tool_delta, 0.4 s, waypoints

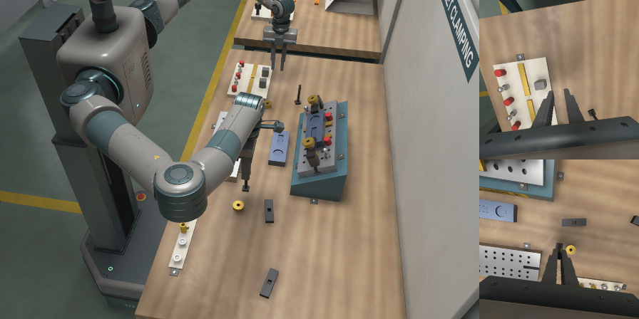R 28 966 867, 0 100 0, -18 0 -98, 9. L 164 1001 1490, 0 100 0, 98 0 -18, 25. Base. Camera 1936, 1 72 69, 100 -1 0

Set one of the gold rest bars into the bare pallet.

R502501501500500500492 L499502501 B485506500
